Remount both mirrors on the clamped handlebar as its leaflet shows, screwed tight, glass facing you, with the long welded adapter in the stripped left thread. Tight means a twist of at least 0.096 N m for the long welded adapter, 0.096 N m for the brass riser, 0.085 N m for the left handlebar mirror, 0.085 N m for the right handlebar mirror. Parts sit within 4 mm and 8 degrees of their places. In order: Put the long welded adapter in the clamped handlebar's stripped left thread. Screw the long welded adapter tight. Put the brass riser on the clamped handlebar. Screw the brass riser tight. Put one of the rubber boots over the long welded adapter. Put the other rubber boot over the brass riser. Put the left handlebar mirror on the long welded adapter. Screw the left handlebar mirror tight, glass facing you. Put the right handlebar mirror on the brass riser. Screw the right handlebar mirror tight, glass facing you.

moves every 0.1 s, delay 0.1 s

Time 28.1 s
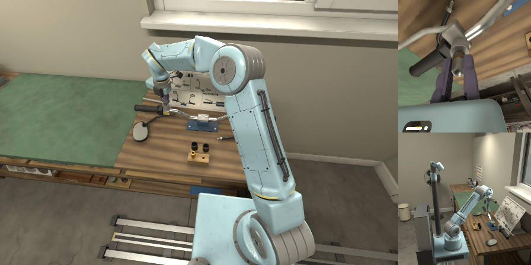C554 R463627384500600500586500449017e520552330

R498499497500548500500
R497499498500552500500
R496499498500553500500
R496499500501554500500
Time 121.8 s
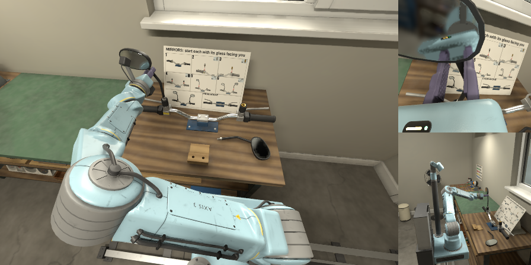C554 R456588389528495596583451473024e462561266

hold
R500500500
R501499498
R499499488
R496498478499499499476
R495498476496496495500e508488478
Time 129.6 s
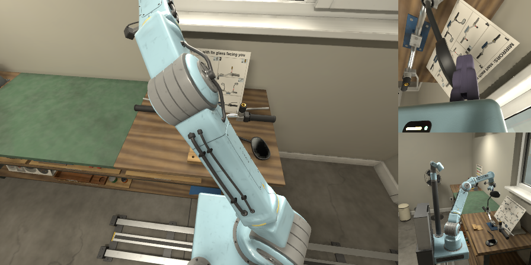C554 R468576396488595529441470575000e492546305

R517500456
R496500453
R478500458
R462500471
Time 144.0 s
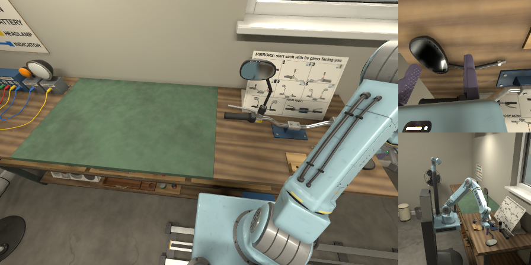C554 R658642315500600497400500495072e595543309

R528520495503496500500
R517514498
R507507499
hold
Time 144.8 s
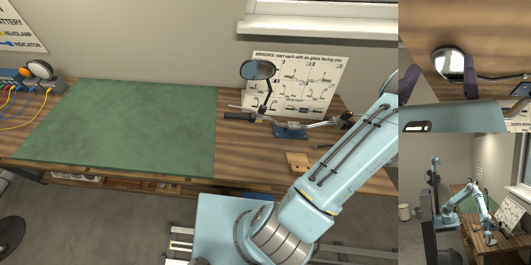C554 R668650313500600500400500490072e603549307

R501506501
R502513502500498500500
R502521503500498500500
R502523502500498499500
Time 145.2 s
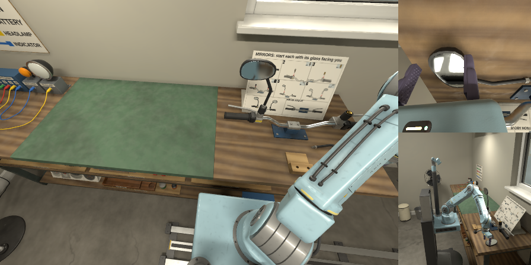C554 R669654314500600500401500488072e605551308

R502519501
R502512501
R501506500
hold
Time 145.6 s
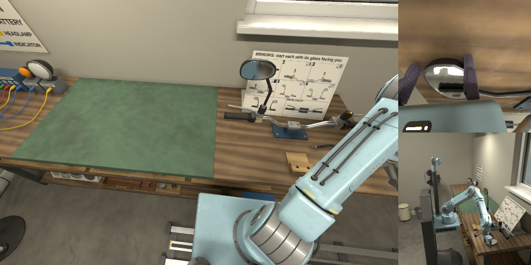C554 R669661314501600500401500487072e609555309

hold
R500500501500500500488
hold
R500500500
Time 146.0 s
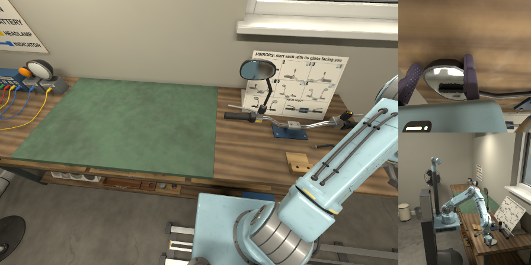C554 R669661315501600500401501487066e609555309

hold
hold
R500500500500500500492
hold
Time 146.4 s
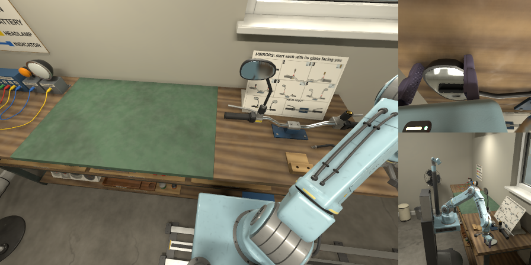C554 R669661315501600500401501487065e609555309

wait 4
R501500500
hold
hold
hold
R500500496
R499500492
R499500487
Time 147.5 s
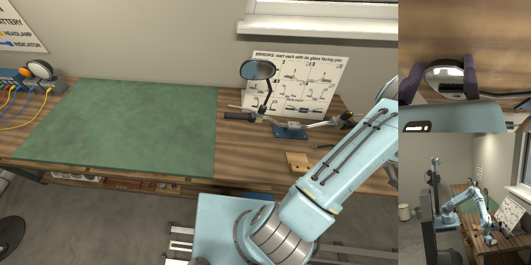C554 R670661314501600500401501486065e609555309

R498500484
R498500486e501497495
R499500491500500500510e500499498
R500500496e500499499
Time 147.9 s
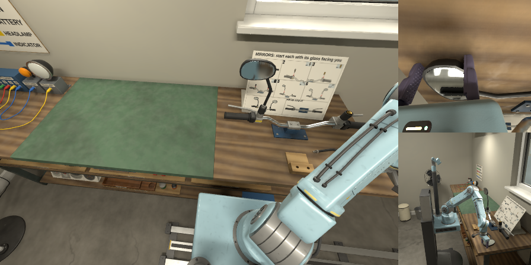C554 R669661308501600500401501487065e609554306

hold
hold
R500499500
R499496500
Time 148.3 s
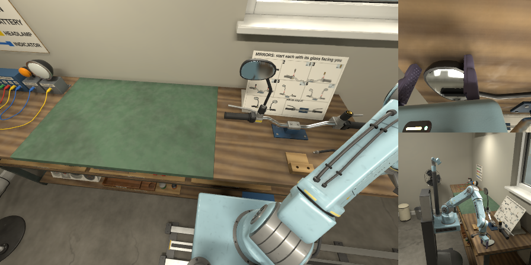C554 R669661307501600500401501487072e610554306

R498493500
R498488500
R499483500
R499483502500495500500
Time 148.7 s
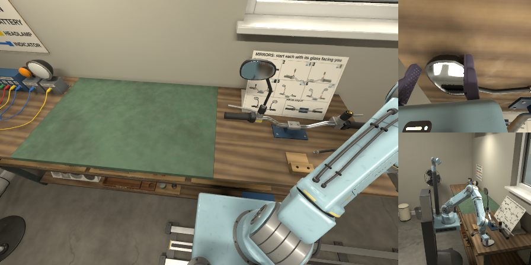C554 R668657307501600500401501486072e608551305

R500485505500489500468
R500490511500479500500
R500494516500470500500
R500497518500464500500
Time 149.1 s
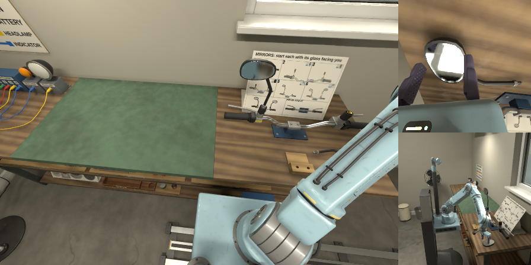C554 R668651312501600500410501457051e606548302

R500498519500462500500e503501498
R500499519500463500500
R500499518500466500500
R501499512500475500500
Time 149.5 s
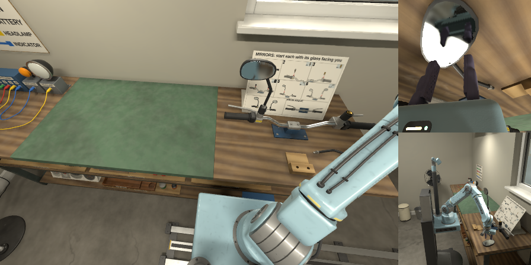C554 R668651319500600500441500419040e607548302

R500499508500485500500
R499500505500493500500
R500500501
hold
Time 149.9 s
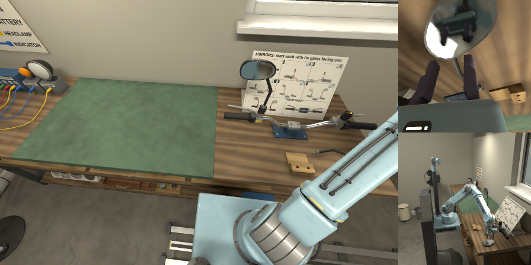C554 R668650322500600500459500409040e608548301

hold
R495505506500501500482
R490511512
R487516517
R488519517500501500500
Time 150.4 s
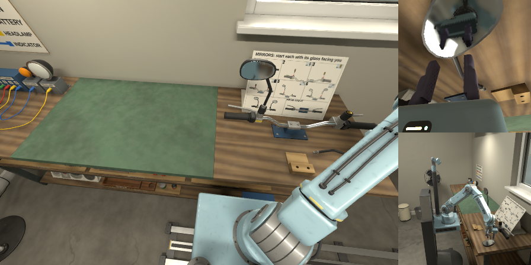C554 R666653325500600500458500409040e608549302

R493519511
R498517505
R502511502
R503506502
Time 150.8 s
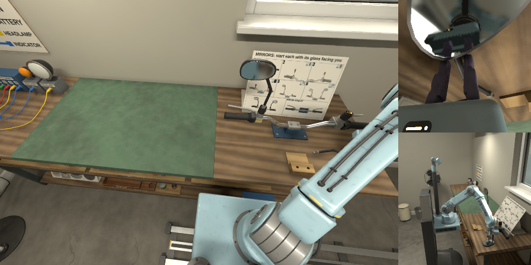C554 R663661330500600500457500410022e608553307

hold
R501501500
R501501500500500500478
hold
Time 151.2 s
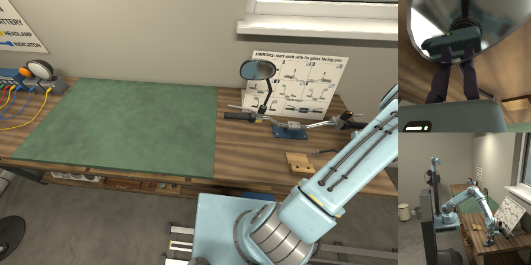C554 R664662330500600500457500410022e609554307

hold
hold
hold
hold
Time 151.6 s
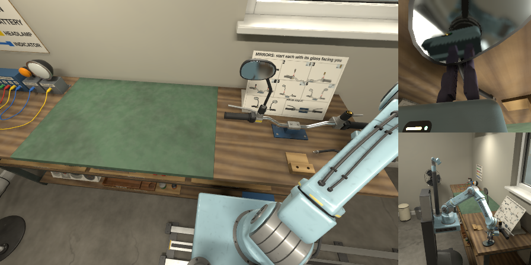C554 R664662330500600500457500410010e609554307

hold
hold
R500498500503500500500
R500495500506500501500
R500491501511500502500
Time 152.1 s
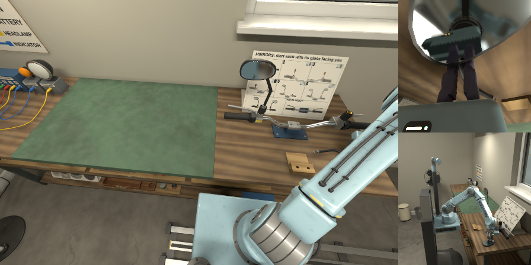C554 R664662330500600503458502409010e610554306

R500487501515500502500
R500484500517500502500e515487455
R500482501518500502500e518489446
R500483501519500502500e520494443
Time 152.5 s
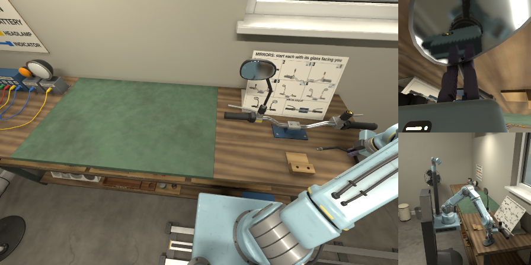C554 R664655331497596528457524413010e616548286

R500484501519500503500e520500443
R500485501519500503500e520506443
R500485501519500502500e519512442
R500485501519500502500e519518440
